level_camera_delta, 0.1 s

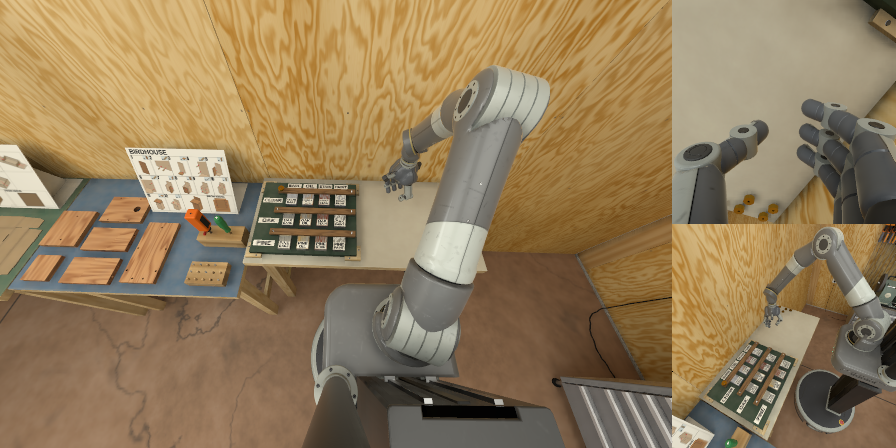R 272 781 612, 3 100 2, -38 0 93, 35, tips 0 -30 176, 30 28 178, 0 28 178, -30 28 178. Base. Camera 879, 0 87 50, 100 0 0

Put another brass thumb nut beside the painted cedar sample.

R555500495499483500499t500500500i500499500m500500500r500500500 B500500500
